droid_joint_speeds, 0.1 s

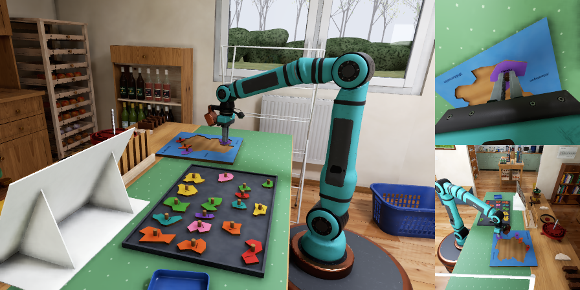R joints 27 -4 114 1 70 -13, 538 -246 83, 0 1 -100, 26 97 1, 10. Camera 349 1089 527, 16 -93 -33, -98 -18 4

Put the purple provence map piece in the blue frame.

[0.32, 0.25, -0.26, 0.04, 0.05, -0.60, 1.00]
